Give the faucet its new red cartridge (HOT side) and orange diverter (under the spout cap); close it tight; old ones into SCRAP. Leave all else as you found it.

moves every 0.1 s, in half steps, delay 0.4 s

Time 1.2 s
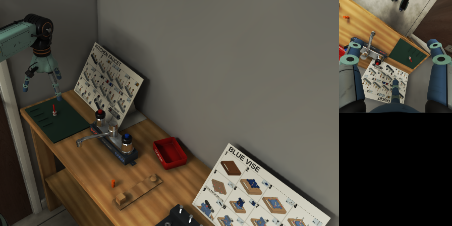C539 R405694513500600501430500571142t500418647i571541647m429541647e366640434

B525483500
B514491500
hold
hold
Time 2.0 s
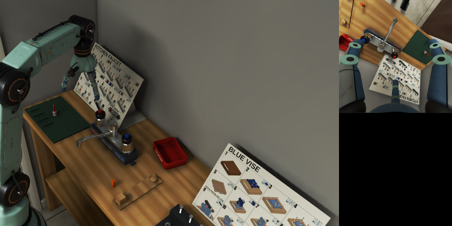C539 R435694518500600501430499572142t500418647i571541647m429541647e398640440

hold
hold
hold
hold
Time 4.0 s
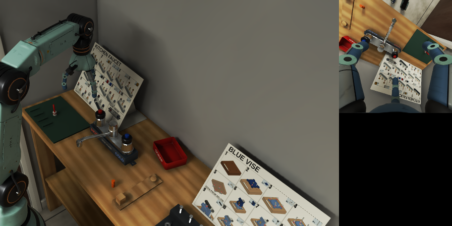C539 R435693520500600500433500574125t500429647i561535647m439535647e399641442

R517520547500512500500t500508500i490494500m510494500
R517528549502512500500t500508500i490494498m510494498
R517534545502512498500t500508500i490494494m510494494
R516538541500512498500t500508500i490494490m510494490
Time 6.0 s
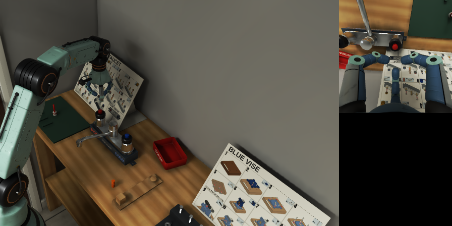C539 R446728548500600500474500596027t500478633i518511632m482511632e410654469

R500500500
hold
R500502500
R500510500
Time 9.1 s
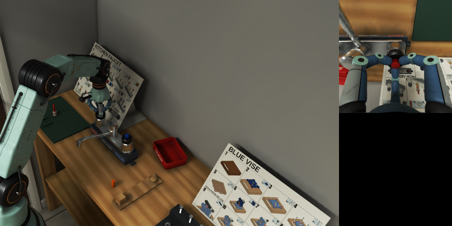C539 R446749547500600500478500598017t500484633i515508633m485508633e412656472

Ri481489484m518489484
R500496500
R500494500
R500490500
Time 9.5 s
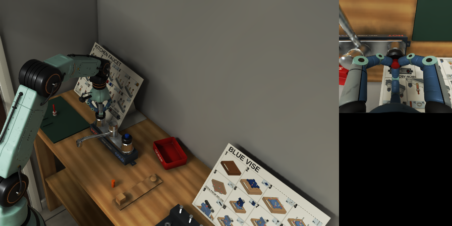C539 R446750547500600500478500598013t500485632i513507632m488507632e412656472

R500486500
R500488498
R500492500t500512492i483489485
hold
R500498500
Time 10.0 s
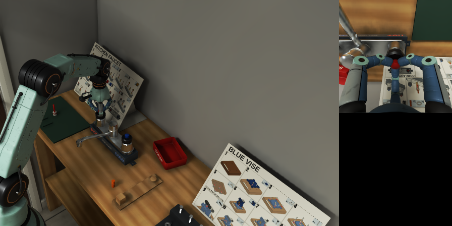C539 R446748547500600500478500598012t500486631i512507631m488506631e412656472

hold
hold
R500492500t500511493i484490487m517491486
R498484500t500510495i486491489m516492488
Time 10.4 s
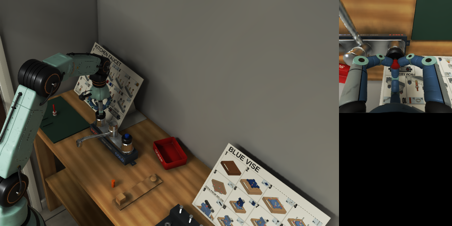C539 R446747547500600500478500598012t500486630i512507631m488506631e412656472

R490474501t500509495i487491490m514493489
R476472499t500508495i488492491m513493490
R456480499t500508495m512493491
R440492497i489493492m512494491
R426510498
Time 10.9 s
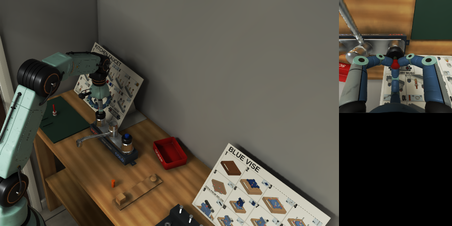C539 R445743547500600500478500598012t500486631i512507631m488506631e411655471

R414528497t500508496m511494492
R416546497t500507496
R426560498i489494493
R440572499i490494493
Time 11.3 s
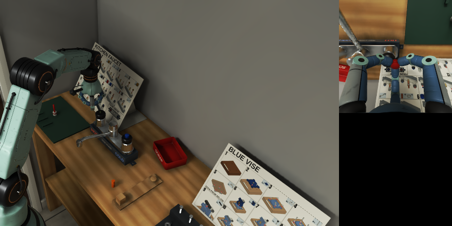C539 R435741546501600500478500598013t500485631i512506631m488506631e408653469

R456576499502498502500
R470574498
R482568499
R490562499
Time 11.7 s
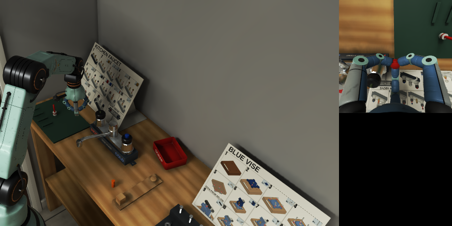C539 R417752546501600500478501598013t500485632i513506631m488506631e403651469

R496554500
R498544500
R500536500
R500526500
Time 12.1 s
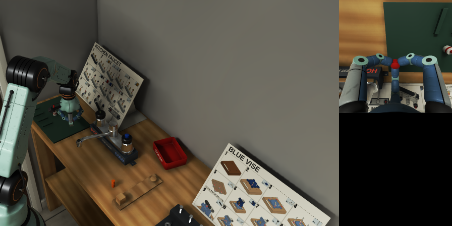C539 R411770546500600500478500597013t500485632i513506631m488506631e402656476

R500518500
R500508500
hold
hold
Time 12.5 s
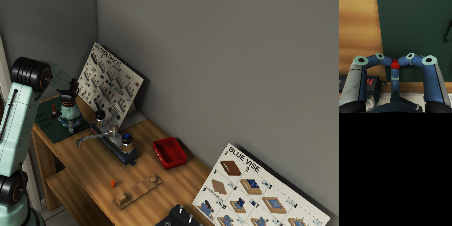C539 R411777546500600500478500597013t500485632i513506631m488506631e403658479

Rt500504498i495497497m505497497
Rt500501500i499500500m501500500
Rt500498500i501501500m498501500
Rt500496500i503502500m497502500
Rt500489500i509505499m491505499
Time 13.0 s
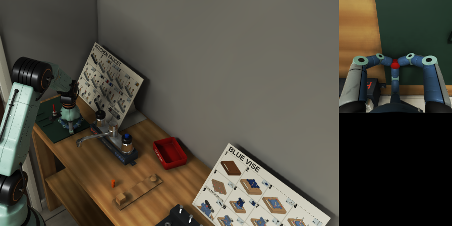C539 R411779546500600500478500597013t500485632i513506631m488506631e403659480

Rt500482503i519511505m480512505
Rt500484506i516509506m484510506
Ri510506505m490506505
Ri505504503m495503503
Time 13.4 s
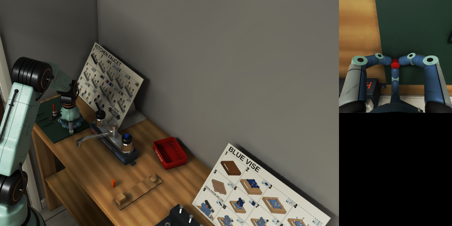C539 R411779546500600500478500597018t500483632i515508632m486508632e403659480

Rt500497501
Ri503503502m496502502
Rt500497500i504503502
R500502500m496503502
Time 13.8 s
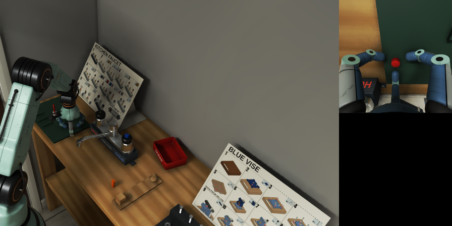C539 R411778546500600501478499597052t500466636i530516636m470517636e403659480

R500496500t500498499i504503502
R500484500t500500501
R500468500i501500500m499500500
R502450500i498499499m501499499
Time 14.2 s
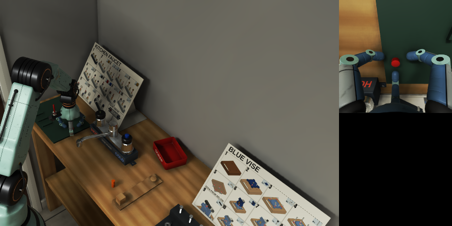C539 R411778546500600501478499597054t500465637i530517637m470517637e403659480

R504430500m502499499
R508414500i498499499
R516404499i499499500m501499500
R528404500
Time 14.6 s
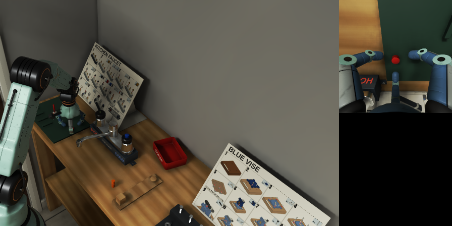C539 R411774546500600501478499597061t500463637i534520639m466520639e403657478

R538406502
R550416503
R564426502
R576442502
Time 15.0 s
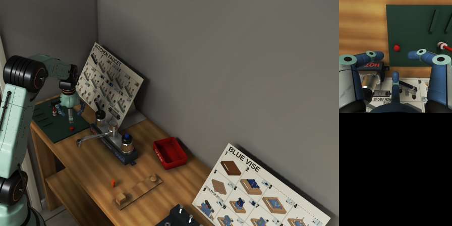C539 R413756546500600501478499597058t500464638i532519638m468519638e402652470

R584462503
R582488503
R570514502
R550532501
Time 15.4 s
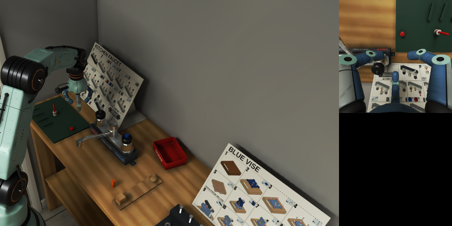C539 R424737546500600501478499597057t500463638i532518638m468518638e403649465

R530546502
R518556501
R506558500
R500552500
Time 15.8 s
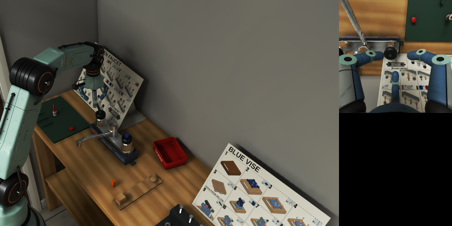C539 R441734546499600501478499597057t500463638i532518638m468518638e409652468

R500546500
R500534500
R500522500
R500512500
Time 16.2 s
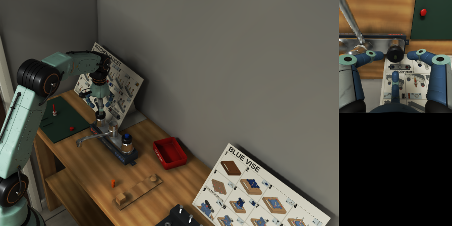C539 R446745547500600500478500597057t500463638i532518638m468518638e412655471

hold
hold
hold
Rt500504496i496498495m505498495
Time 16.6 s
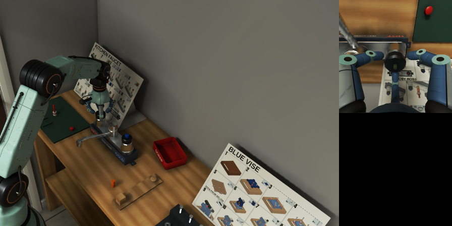C539 R446753547500600500478500597057t500463638i532518638m468518638e413657473

Rt500505495
Ri496498496m504498496
Ri496498498m503498498
Rt500501499i496498499m503498499
Rt500501500i495497500m505497500
